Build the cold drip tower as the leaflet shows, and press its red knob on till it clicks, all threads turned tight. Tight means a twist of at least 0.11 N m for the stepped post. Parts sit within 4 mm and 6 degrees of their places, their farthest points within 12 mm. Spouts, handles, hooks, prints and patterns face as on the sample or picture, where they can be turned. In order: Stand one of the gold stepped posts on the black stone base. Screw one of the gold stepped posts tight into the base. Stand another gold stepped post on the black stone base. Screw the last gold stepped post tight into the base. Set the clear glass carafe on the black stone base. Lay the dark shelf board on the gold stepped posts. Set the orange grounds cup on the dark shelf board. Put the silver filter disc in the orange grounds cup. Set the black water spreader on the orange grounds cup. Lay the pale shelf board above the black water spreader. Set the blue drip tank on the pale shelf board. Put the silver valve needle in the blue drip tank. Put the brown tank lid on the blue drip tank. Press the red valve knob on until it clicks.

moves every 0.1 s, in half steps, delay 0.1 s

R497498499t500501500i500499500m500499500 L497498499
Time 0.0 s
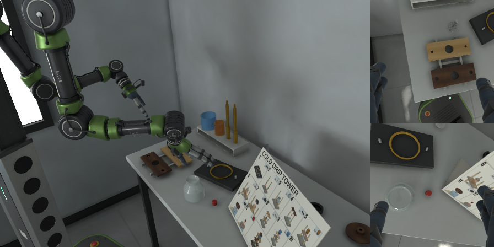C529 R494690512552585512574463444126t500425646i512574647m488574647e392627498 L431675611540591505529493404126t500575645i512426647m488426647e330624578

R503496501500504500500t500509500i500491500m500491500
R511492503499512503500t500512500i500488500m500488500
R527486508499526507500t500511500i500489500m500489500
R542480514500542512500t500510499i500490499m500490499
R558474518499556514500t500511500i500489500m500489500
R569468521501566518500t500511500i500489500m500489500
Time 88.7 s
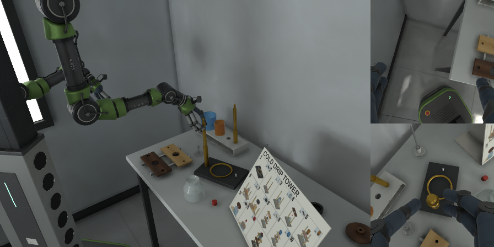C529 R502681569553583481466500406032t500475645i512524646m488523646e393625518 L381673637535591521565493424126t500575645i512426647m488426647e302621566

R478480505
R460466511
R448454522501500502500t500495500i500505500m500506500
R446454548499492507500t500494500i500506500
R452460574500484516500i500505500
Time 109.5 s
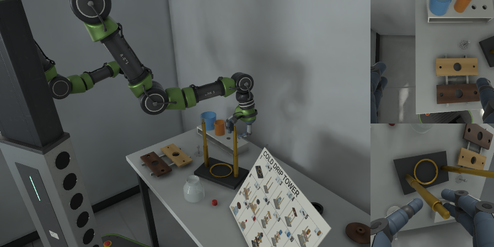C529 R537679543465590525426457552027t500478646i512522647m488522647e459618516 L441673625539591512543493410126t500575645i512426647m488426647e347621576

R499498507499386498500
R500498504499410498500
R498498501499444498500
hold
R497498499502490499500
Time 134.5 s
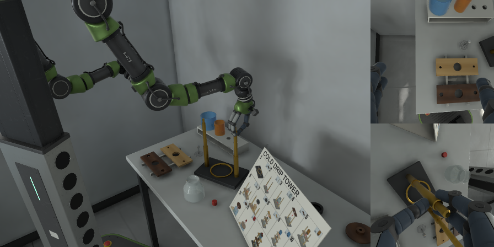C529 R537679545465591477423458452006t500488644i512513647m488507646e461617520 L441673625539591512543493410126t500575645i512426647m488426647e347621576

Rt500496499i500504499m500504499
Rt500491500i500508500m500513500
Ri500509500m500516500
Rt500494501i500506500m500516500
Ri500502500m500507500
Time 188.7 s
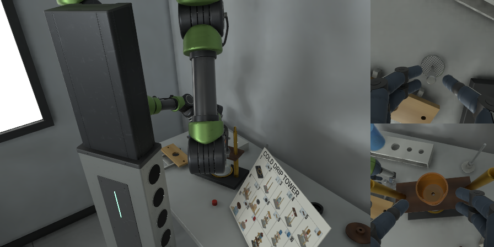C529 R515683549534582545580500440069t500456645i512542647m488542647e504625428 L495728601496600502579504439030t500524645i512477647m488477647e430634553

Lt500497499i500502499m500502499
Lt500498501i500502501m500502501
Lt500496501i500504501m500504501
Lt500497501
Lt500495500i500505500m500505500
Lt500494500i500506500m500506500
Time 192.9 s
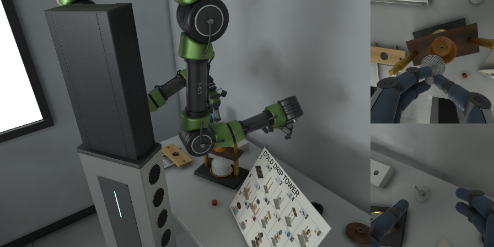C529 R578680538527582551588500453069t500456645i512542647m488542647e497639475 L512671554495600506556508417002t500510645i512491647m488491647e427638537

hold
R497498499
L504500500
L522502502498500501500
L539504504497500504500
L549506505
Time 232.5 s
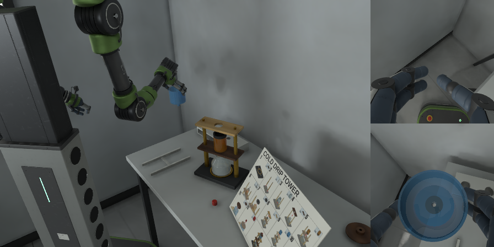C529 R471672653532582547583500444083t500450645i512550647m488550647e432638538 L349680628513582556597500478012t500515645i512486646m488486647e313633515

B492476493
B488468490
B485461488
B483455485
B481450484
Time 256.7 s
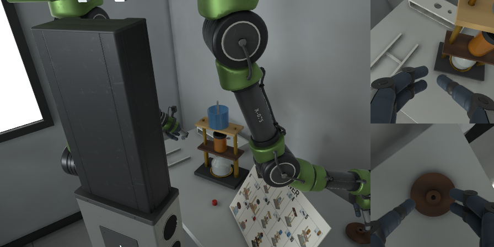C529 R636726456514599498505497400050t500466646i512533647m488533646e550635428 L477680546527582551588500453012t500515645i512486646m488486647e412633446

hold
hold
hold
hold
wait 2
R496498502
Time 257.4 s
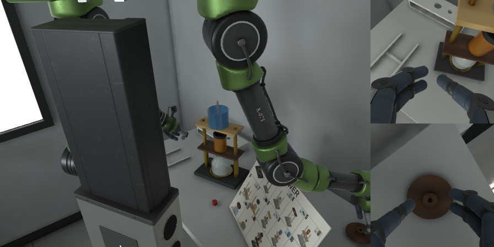C529 R636727455514599498505497400050t500466646i512533647m488533646e551635428 L477680546527582551588500453012t500515645i512486646m488486647e412633446

hold
hold
hold
hold
R492510502
R485522506t500504500i500496500m500496500
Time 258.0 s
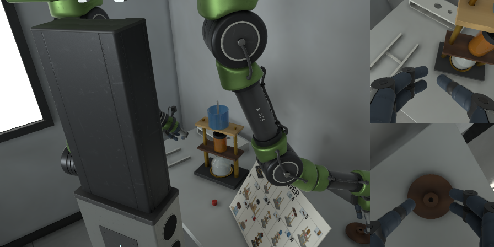C529 R636727455514599498505497400050t500466646i512533647m488533646e551635428 L477680546527582551588500453012t500515645i512486646m488486647e412633446

R484532504i500497500m500498500
R486536503t500503500i500497500m500497500
R494534501t500504499i500497500m500497500
R496530500t500509498i500493499m500493499
R497518499t500501500i500499500m500499500
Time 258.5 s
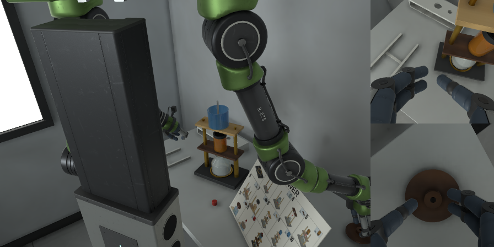C529 R634733456514599497505497400042t500471645i512529647m488529646e553634429 L477680546527582551588500453012t500515645i512486646m488486647e412633446

Rt500498500
Rt500495501
Rt500503500i500496500m500496500
R497500499498500501500
Rt500504500i500495500
Rt500504500i500495500m500496500
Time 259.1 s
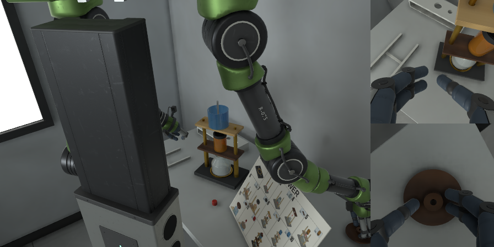C529 R634735456514599498505497400035t500474645i512526646m488525646e554634429 L477680546527582551588500453012t500515645i512486646m488486647e412633446

Rt500504500i500495500m500496500
Ri500495500
Rt500504500i500495500m500496500
Rt500504500i500501500m500496500
Ri500501500
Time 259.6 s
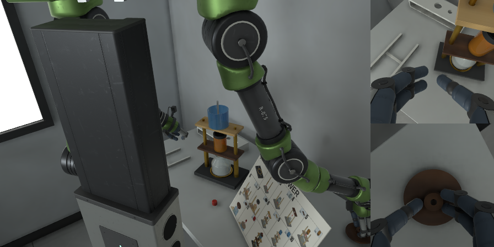C529 R634735456514599497505496400026t500478645i512520647m488521646e555634429 L477680546527582551588500453012t500515645i512486646m488486647e412633446

Rt500504501m500496501
Rt500501500i500497499m500499500
Rt500506498i500493498m500495498
Rt500510496i500490497m500492497
R499500498t500511495i500490497m500491496
Rt500511496i500490497m500491497
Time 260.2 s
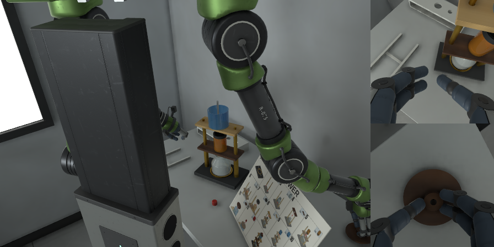C529 R634735456513599497505496400020t500482645i512519646m488517646e555634429 L477680546527582551588500453012t500515645i512486646m488486647e412633446

Ri500490497
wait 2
R498486501
R498470501
R491446505502498499500
R482426512502496499500
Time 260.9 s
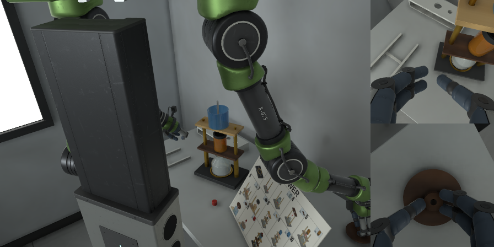C529 R634734456513599497505496400019t500482644i512519646m488517646e554634429 L477680546527582551588500453012t500515645i512486646m488486647e412634446

R461416533500490500500
R438412553500484500500
R422414566500478500500
R414414572500476500500
R414414572500476500500
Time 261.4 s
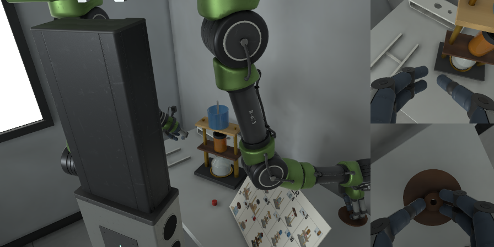C529 R628720462514599498511496401019t500482644i512519646m488517646e540638428 L477680546527582551588500453012t500515645i512486646m488486647e412633446

R414414572500476500500
R414416572500476500500
R414416572500476500500
R414416572501476502500
R414416572501478502500
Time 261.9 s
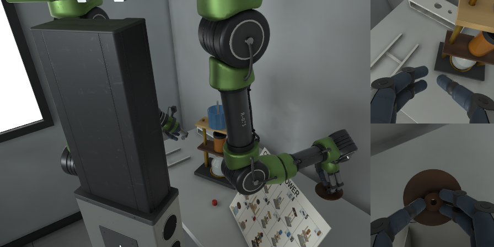C529 R609701479515599500529496404019t500482644i512519646m488517646e527639427 L477680546527582551588500453012t500515645i512486646m488486647e412633446

R415414574501478502500
R414416572501476502500
R414414572501476502500
R414416572501476502500
R415414574500476500500
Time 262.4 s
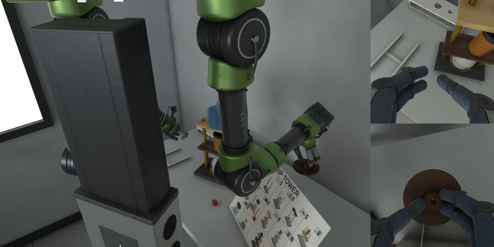C529 R594686493514599502543496410019t500482644i512519646m488517646e523639426 L477680546527582551588500453012t500515645i512486646m488486647e412633446

R415416574500476500500
R414414572501476502500
R414416572501476502500
R414414572501476502500
R414416572501476502500
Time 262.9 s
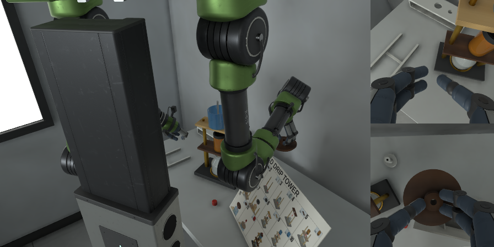C529 R575667510514599504559496419019t500482644i512519646m488517646e526639430 L477680546527582551588500453012t500515645i512486646m488486647e412633446

R414414572501476502500
R414414572501476502500
R414414572500476500500
R416416571500478500500
R420422567500478500500
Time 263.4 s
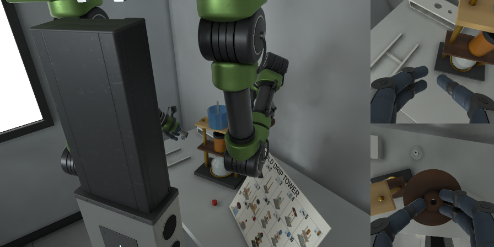C529 R559652523512599506570496429019t500482644i512519646m488517646e531637442 L477680546527582551588500453012t500515645i512486646m488486647e412633446

R428428560501480502500
R444444547501484502500
R460458531501488502500
R477476517
hold
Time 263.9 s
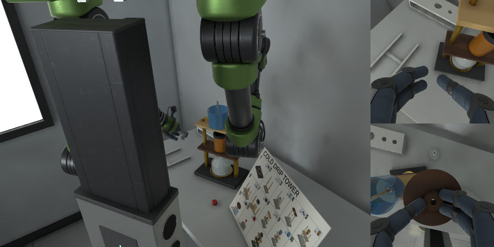C529 R545637537512599508580496439019t500482644i512519646m488517646e532633457 L477680546527582551588500453012t500515645i512486646m488486647e412633446

hold
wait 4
R500500496
hold
hold
R501498497
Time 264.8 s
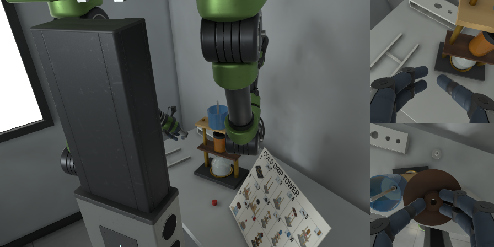C529 R543635538511599509581496441019t500482644i512519646m488517646e532633458 L477680546527582551588500453012t500515645i512486646m488486647e412633446

hold
hold
R488498507
R475500516
R455500530
R441500537499500498500
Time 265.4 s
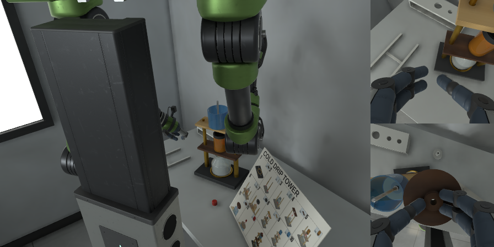C529 R541635540511599509581496441019t500482644i512519646m488517646e532633459 L477680546527582551588500453012t500515645i512486646m488486647e412633446

R433500544
R430500548
R430502548
R432500547
R436500542502500499500
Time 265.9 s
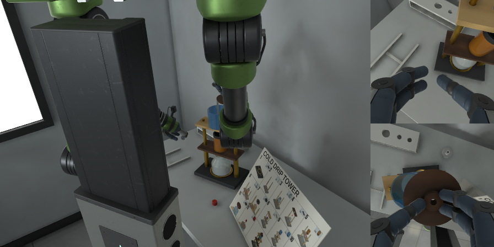C529 R528636549512599508581495441019t500482644i512519646m488517646e528631464 L477680546527582551588500453012t500515645i512486646m488486647e412633446

R444502535
R461506524
R479510512
R492514502
R499514498
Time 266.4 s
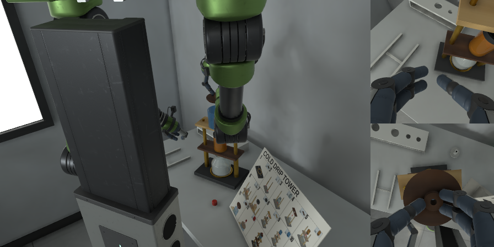C529 R519637556512599508581495441019t500482644i512519646m488517646e524629469 L476680546527582551588500453012t500515645i512486646m488486647e412633446

R501516497
R501518497
R501524497
R500528496
R500532496
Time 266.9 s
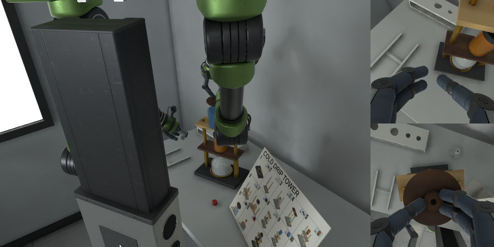C529 R519641556512599508581495441019t500482644i512519646m488517646e524629467 L477680546527582551588500453012t500515645i512486646m488486647e412633446

R499534498
R499532498
R501530497
R501524497
R501518497
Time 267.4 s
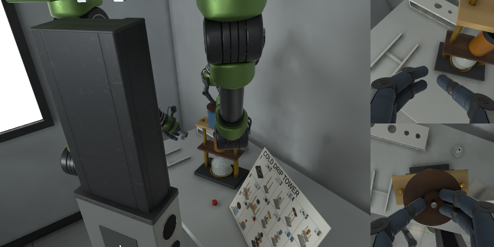C529 R519648556512599508581495441019t500482644i512519646m488517646e524631464 L477680546527582551588500453012t500515645i512486646m488486647e412633446

R499514498
R499510498
hold
hold
R500500496
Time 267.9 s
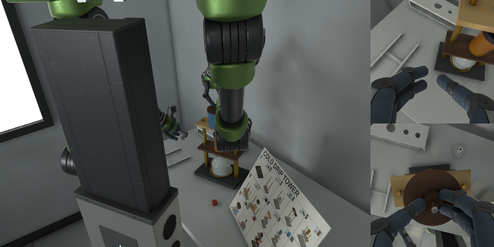C529 R519651556512599508581495441019t500482644i512519646m488517646e524631463 L477680546527582551588500453012t500515645i512486646m488486647e412633446

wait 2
R501500497
Rt500508497i500492498m500494498
Rt500503499i500497499m500498499
Rt500499500i500501500m500501500
Rt500498500i500502500m500502500
Rt500497500i500503500m500503500
Rt500496500i500504500m500504500
Rt500491501i500507500m500509500
Rt500490501i500505500
Rt500489501
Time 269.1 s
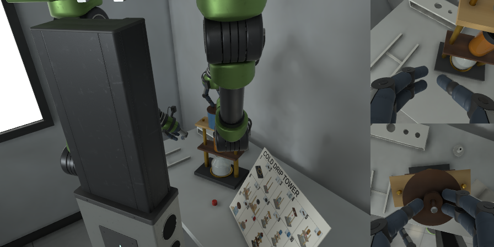C529 R519651556512599508581495441028t500478644i512524646m488522646e524632462 L477680546527582551588500453012t500515645i512486646m488486647e412633446

R499502498t500491501
R499500498t500493501i500501500
R499488498
R498472496t500492501i500503500m500503500
R493454483503498496500t500496501m500502501
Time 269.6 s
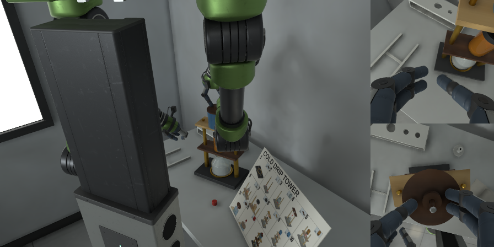C529 R519650555512599508581495441042t500468645i512527646m488527646e524632462 L477680546527582551588500453012t500515645i512486646m488486647e412633446

R489450463507492496500t500501500m500502501
R478478430512484493500t500504500
R470518405518478490500t500504500
R469560394519474489500t500503500
R473584396519472489500
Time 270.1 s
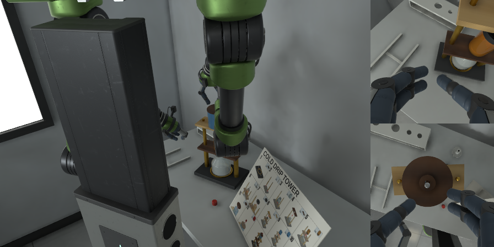C529 R516645547515598515584496446046t500467646i512530647m488530647e522634455 L476680546527582551588500453012t500515645i512486646m488486647e412633446

R477602408518470490500
R481612419517472493500
R485620431513472495500
R487624439510474497500
R490626444504474500500
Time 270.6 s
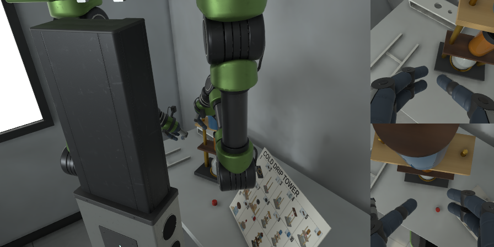C529 R511665530516594530593495464044t500469646i512530647m488530647e522640425 L477680546527582551588500453012t500515645i512486646m488486647e412633446

R492630448501474502500
R494630451496476502500
R495630455494476501500
R496630456489478501500
R497630458486478503500
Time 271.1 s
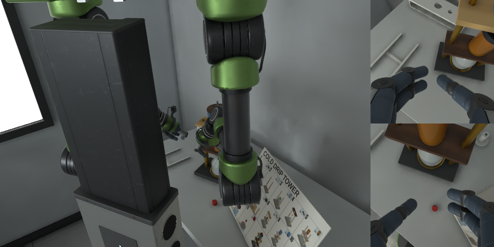C529 R509689520511594533598496479044t500469646i512530647m488530647e522639411 L477680546527582551588500453012t500515645i512486646m488486647e412633446

R496630456481478503500
R495628457479478503500
R493620458479480503500
R495608462478482501500
R496582468482486501500
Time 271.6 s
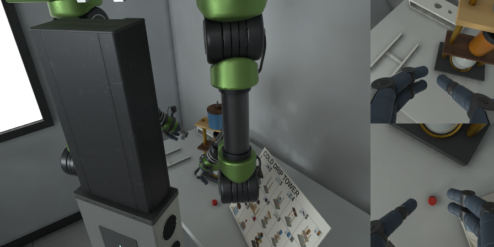C529 R508716512505597524600496495044t500469646i512530647m488530647e522639415 L477680546527582551588500453012t500515645i512486646m488486647e412633446

R496558477487490501500
R497532486
hold
hold
hold
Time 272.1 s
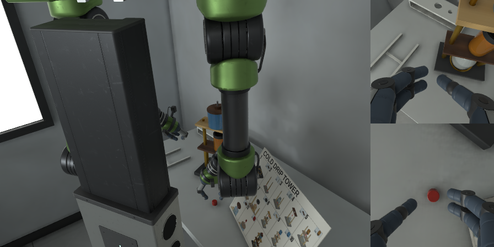C529 R508730506503599514600497504044t500469646i512530647m488530647e522639420 L477680546527582551588500453012t500515645i512486646m488486647e412633446

hold
R500510500
R501520502502498499500t500504500i500496500m500496500
R501530502t500504499i500498499m500497499
R501534502t500503500i500497500m500497500
R500532500t500503500i500498500m500498500
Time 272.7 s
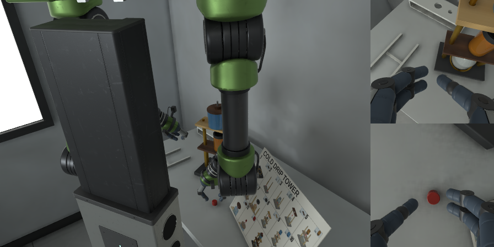C529 R508733506503599514600496505040t500471646i512528646m488528647e522639422 L477680546527582551588500453012t500515645i512486646m488486647e412633446

R500526500t500505499i500496500m500496499
R500516500t500502500i500499500m500499500
Rt500499500
hold
Rt500503500i500496500m500497500
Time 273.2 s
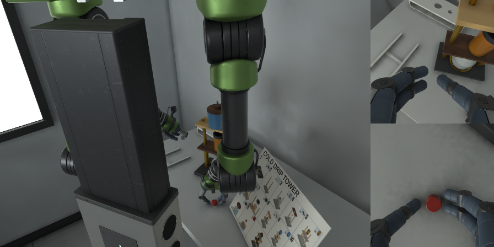C529 R508738507503599514600496505034t500475645i512525646m488525646e522640425 L477680546527582551588500453012t500515645i512486646m488486647e412633446

Rt500504500m500495500
hold
Rt500504500i500496500m500495500
Rt500504500i500496500m500495500
Rt500504500i500496500
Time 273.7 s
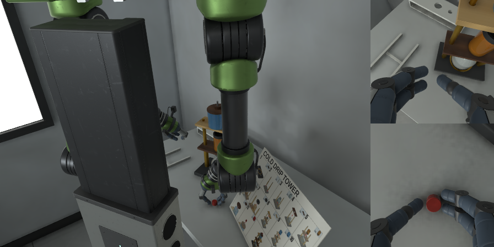C529 R508738507503599514600496505025t500479645i512521646m488520646e522640425 L477680546527582551588500453012t500515645i512486646m488486647e412633446

Rt500504500i500496500m500495500
Rt500504500i500496500m500495500
Rt500504500i500496500m500495500
Rt500499500i500496500m500499500
Ri500496500
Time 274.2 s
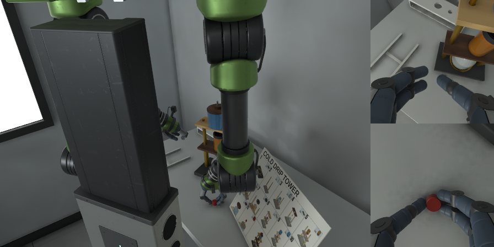C529 R508738507503599514600496505016t500484645i512515646m488516647e522639425 L477680546527582551588500453012t500515645i512486646m488486647e412633446

Rt500501500i500501500m500498500
Rt500506499i500499500m500496499
Rt500509497i500498499m500494498
Rt500510497i500494498m500492498
Rt500508497m500492497
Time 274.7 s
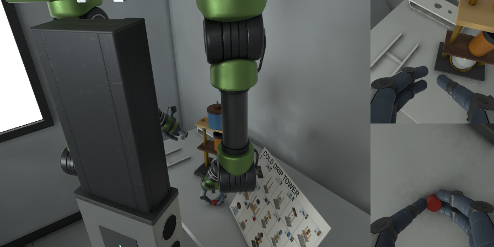C529 R508738507503599514600496505014t500485645i512515647m488516647e522640425 L477680546527582551588500453012t500515645i512486646m488486647e412633446

Ri500493497
Rm500491497
R499500498
Ri500494498m500492498
hold
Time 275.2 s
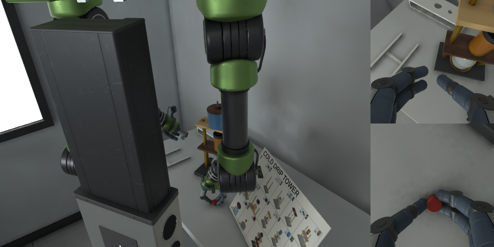C529 R508738507503599514600496505012t500486645i512514646m488515646e522640425 L477680546527582551588500453012t500515645i512486646m488486647e412633446

R499494498
R499482498
R500462500
R501438502500502500500
R505412509500508500500
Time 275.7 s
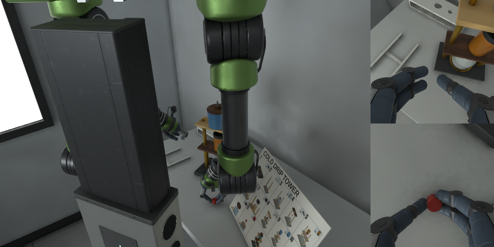C529 R508736507503599514600496505012t500486645i512514646m488515647e522640423 L477680546527582551588500453012t500515645i512486646m488486647e412634446

R507392517500514500500
R513378527500520500500
R514372533500522500500
R516370537500524500500
R517370539500524500500
